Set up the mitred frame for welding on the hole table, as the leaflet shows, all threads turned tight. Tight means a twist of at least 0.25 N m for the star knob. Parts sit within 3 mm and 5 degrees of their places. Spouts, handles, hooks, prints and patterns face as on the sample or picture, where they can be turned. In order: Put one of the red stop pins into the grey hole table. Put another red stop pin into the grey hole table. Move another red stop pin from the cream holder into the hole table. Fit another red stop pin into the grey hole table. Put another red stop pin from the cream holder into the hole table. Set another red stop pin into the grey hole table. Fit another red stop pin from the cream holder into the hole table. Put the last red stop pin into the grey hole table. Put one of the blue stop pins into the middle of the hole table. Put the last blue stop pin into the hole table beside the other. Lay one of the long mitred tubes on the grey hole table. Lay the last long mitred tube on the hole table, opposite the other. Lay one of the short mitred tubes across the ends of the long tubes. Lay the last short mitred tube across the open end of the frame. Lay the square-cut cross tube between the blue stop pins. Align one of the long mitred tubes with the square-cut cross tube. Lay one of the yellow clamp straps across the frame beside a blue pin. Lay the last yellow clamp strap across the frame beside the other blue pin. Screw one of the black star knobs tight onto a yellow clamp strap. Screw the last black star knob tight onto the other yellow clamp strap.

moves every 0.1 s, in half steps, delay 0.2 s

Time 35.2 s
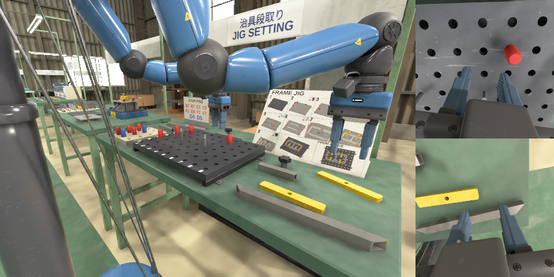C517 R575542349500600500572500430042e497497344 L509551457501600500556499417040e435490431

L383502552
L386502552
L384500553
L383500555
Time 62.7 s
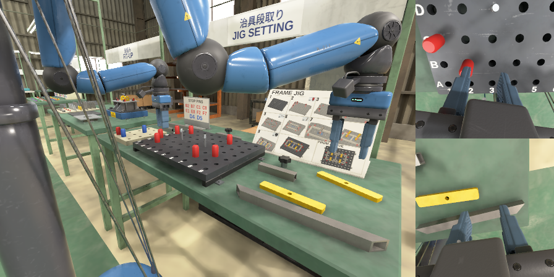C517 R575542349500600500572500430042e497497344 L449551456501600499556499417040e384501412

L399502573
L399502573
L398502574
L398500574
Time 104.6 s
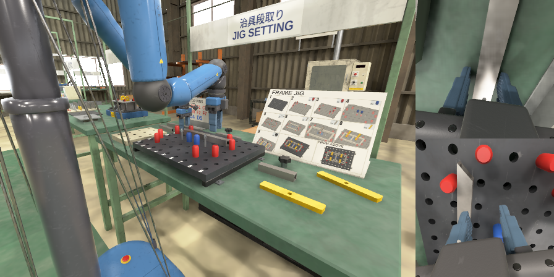C517 R509552441499600502459501409042e463510379 L463578557500600501562500578040e419490498

R554500385497458500500
R555500384497458497500
R555500384497458497500
R555500384499458499500
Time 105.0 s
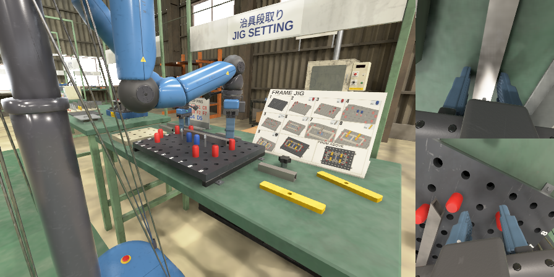C517 R521551416499600501489501401042e457510373 L463579557500600500562500578040e419490498

R555500384499458499500
R555500384499456499500
R555500384497458500500
R551500391497460500500
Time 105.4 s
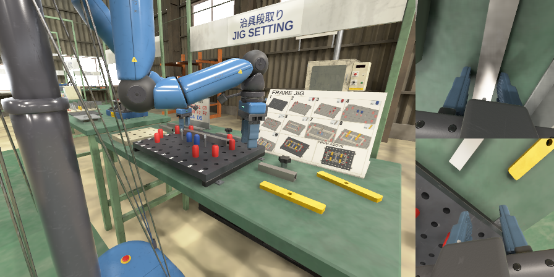C517 R533551391500600501521502402042e456510375 L463578557500600500562500578040e419490498

R547500404499464499500
R535500428499474499500
R521500454497484497500
R509500479
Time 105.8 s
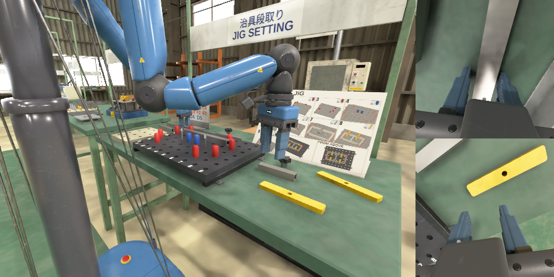C517 R543551370500600501547502412042e465510376 L463579557500600500562500578040e419490498

hold
hold
hold
hold
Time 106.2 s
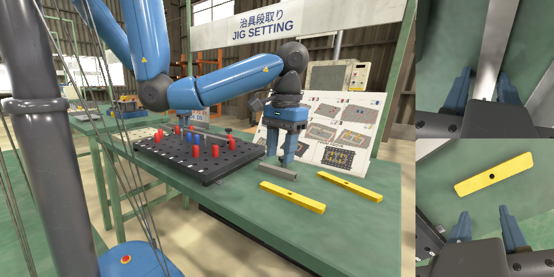C517 R545551365501600500551500414042e468510376 L463579557500600500562500578040e419490498

hold
R501500499
hold
hold
R500500500
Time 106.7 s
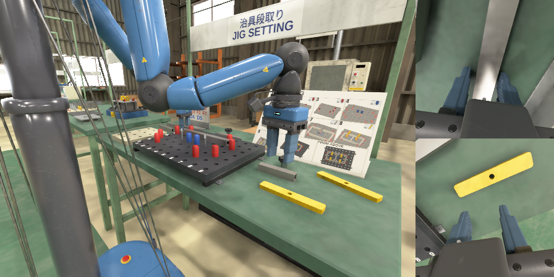C517 R545551365501600500551500414042e468510376 L463578557500600501562500578040e419490498

hold
hold
L500500500500500500460
hold
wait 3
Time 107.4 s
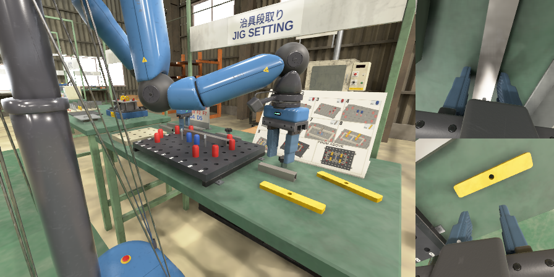C517 R545551365501600500551500414042e468510376 L463579557500600500562500578035e419490498

hold
L500492500
L500480500
L500456500
L501434499
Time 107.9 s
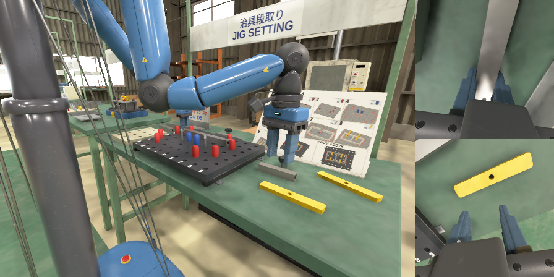C517 R545551365501600500551500414042e468510376 L463579557499600500562500578025e419490497

L501414484
L502400466
L504406440500502500500
L506426415
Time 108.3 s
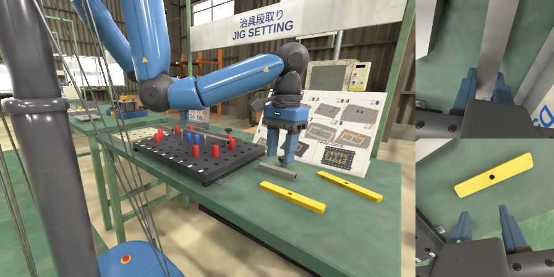C517 R545551366500600500551500414042e468510376 L463566556500600500562500578025e415494493

L506452395499502501500
L508472384
L507486380499504499500
L507494380
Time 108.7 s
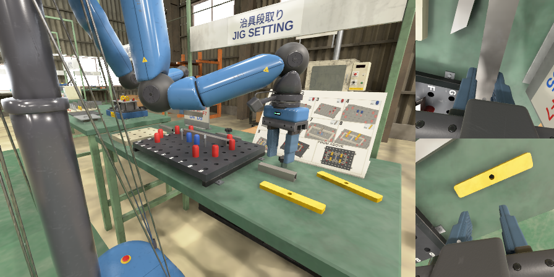C517 R545551365500600500551500414042e468510376 L464550539500600501563500578025e411502480

L508498378
L510500380499504501500
L507498380
R500500500 L507498380500504500500
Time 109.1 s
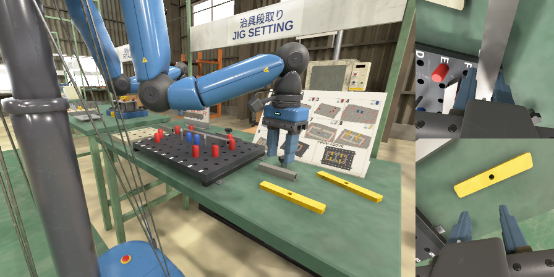C517 R545551365501600500551500414042e468510376 L466549513500600501564499577025e403507466

L508498378
L508498378499504499500
L507498380497504500500
L507498380
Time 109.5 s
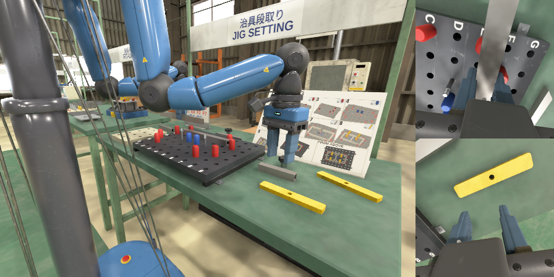C517 R545551365500600500551500414042e468510376 L468549487500600501566500575025e396510457

L508500381499502499500
L508504381499504499500
L507510391
L505518411499502501500
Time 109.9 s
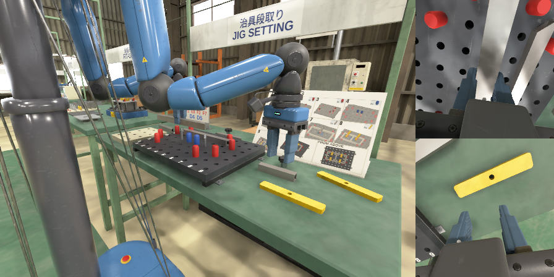C517 R545551365501600500551500414042e468510376 L469549461500600501568500574025e392510452

L504522438
L503524467499502499500
L501518487
hold
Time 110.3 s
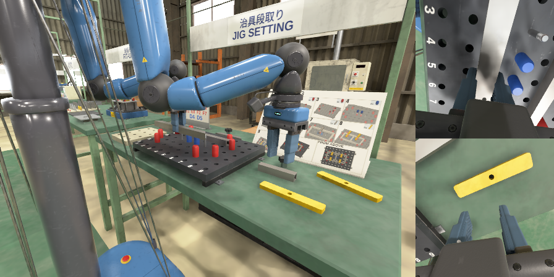C517 R545551365501600500551500414042e468510376 L470553442499600500569500573025e393510450

L501498499
hold
hold
hold
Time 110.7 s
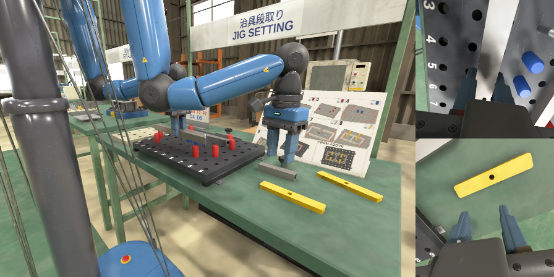C517 R545551366501600500551500414042e468510376 L471556441500600500569500572025e392510450

hold
L500496500
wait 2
L500502500
L500508500501500501500
L499516501
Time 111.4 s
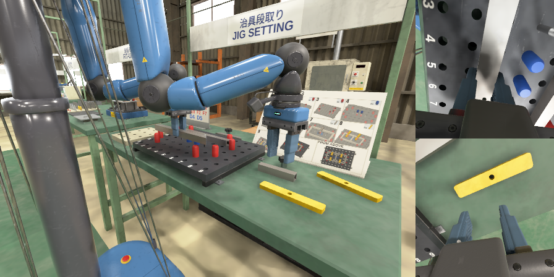C517 R545551365501600500551500414042e468510376 L471556441500600500569500572025e392510450

L499520501
L497524500
L499524499
L500522497
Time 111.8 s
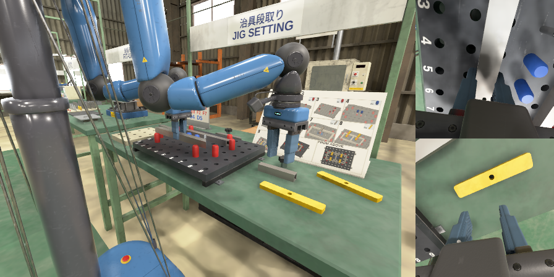C517 R545551365501600500551500414042e468510376 L471560441499600500569500572025e392510450

L497520497
L497516497
L499510499
L499504499
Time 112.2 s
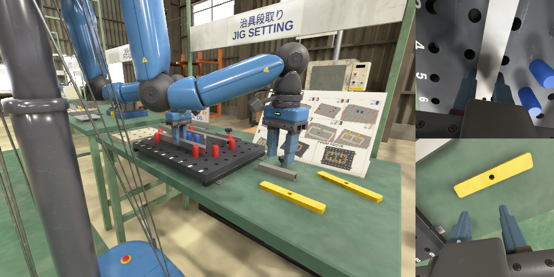C517 R545551365501600500551500414042e468510376 L470566440499600500569500572025e392510450

L499500499
hold
hold
L497498500
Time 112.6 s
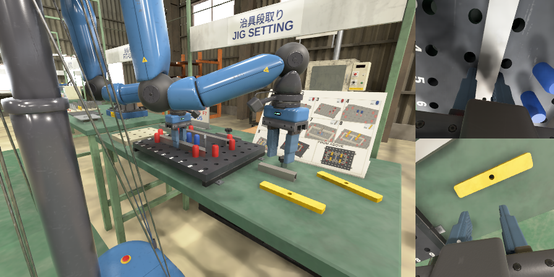C517 R545551365501600500551500414042e468510376 L470568440500600500569500572025e391510450

hold
hold
L497500500
hold
hold
L496498502
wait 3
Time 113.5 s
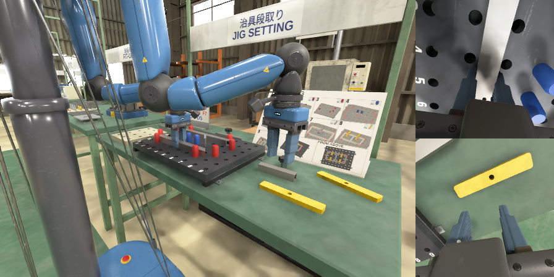C517 R546551365500600500551500414042e468510376 L470568440500600500569500572025e391510451

hold
L499504501500500500517
hold
hold
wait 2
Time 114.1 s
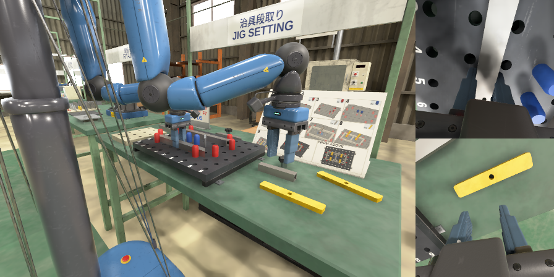C517 R545551365501600500551500414042e468510376 L470568441500600500569500572025e391510451

L500500500
R497498509500496500500 L499490499
R493498521500492500500 L500476497
R488498547500484500500 L497464503
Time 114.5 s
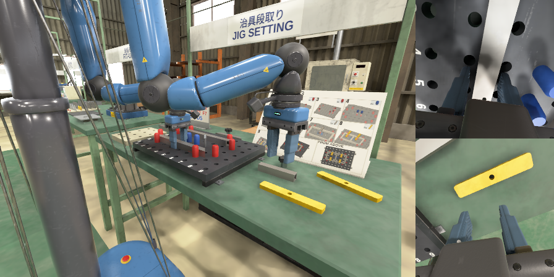C517 R545551366501600500552500414042e468510376 L470568441500600500569500572042e391510451

R484496578500472500500 L495452509500502500500
R477494602500464500500 L477448527501508501500
R472492617500460500500 L452456554503518503500
R472492622501458501500 L434466575504524501500
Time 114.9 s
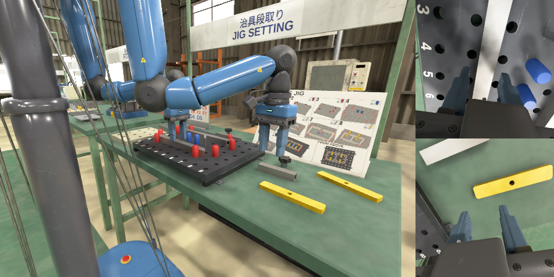C517 R542551379500600500565500424042e465510377 L469560442500600501571500571042e390510451

R471492624501458501500 L424476585504528501500
R471492624503458500500 L420482590504528501500
R472492625503456500500 L419486591506530503500
R473494624500456500500 L420488593506530503500
